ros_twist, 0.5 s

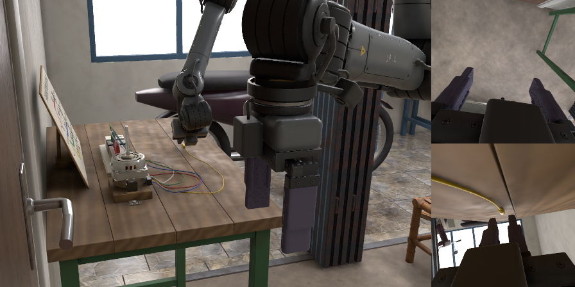R 171 -500 32, -4 -82 -57, 100 -5 0, 19. L 285 419 240, 0 0 -100, 0 -100 0, 94. Base. Camera 491 868 489, -28 -91 -32, -96 29 1

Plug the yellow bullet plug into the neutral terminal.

right_twist: {linear: {x: 0.002, y: 0.000, z: -0.025}, angular: {x: 0.00, y: 0.00, z: 0.00}}
right_gripper: {position: 0.019}
left_twist: {linear: {x: 0.000, y: 0.000, z: 0.000}, angular: {x: 0.00, y: 0.00, z: 0.00}}
left_gripper: {position: 0.094}
cmd_vel: {linear: {x: 0.000, y: 0.000}, angular: {z: 0.000}}
